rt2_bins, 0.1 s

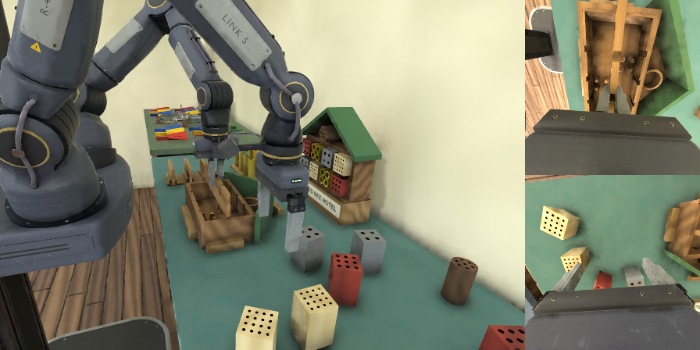R 423 -346 937, 0 0 -100, -1 100 1, 110. L 389 -28 901, 0 0 -100, 100 0 0, 9. Base. Camera 223 -758 1201, 36 87 -35, 93 -36 4

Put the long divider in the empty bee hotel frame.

0 128 128 128 128 128 128 0 128 129 127 128 128 128 255 128 128 128
